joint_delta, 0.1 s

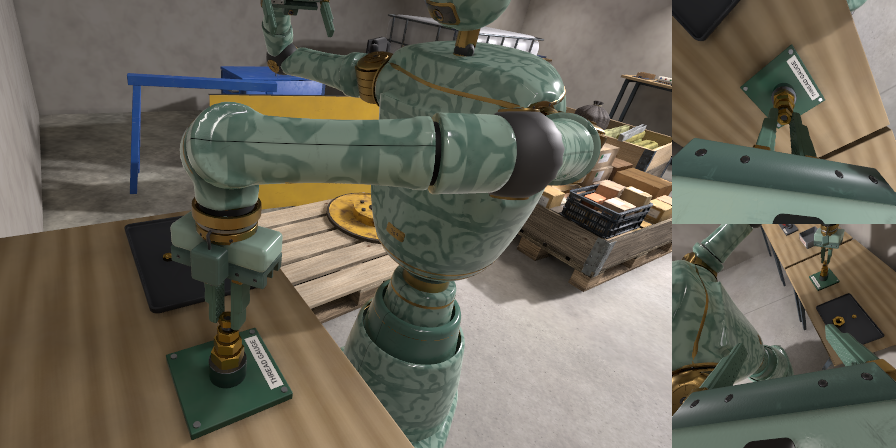R joints 77 71 -8 123 -78 113 -43, 301 -240 389, 13 77 -62, 98 -20 -4, 110. L joints 112 23 -109 59 -104 101 -139, 626 204 118, 0 1 -100, -62 78 1, 18. Torso joints 292. Camera 763 568 476, -53 -69 -50, -83 54 13

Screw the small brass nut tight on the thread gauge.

R499500500500500500499500 L499498499496501500486492
